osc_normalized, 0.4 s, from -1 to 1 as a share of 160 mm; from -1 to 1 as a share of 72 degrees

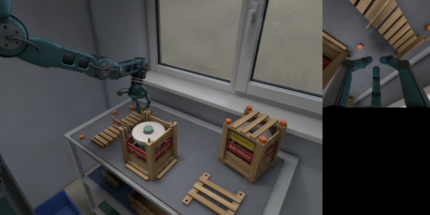R 555 165 157, 12 4 -99, 87 48 13, 21, tips 0 -19 153, 16 9 153, -16 9 152. Base. Camera 92 -703 775, 48 70 -53, 81 -58 -4

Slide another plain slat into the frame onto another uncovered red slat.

[-0.318, 0.297, -0.176, 0.017, 0.048, -0.465, 0.71, 0.000, 0.000, 0.000, 0.000, 0.000, 0.000, 0.000, 0.000, 0.000, 0.000, 0.000, 0.000]
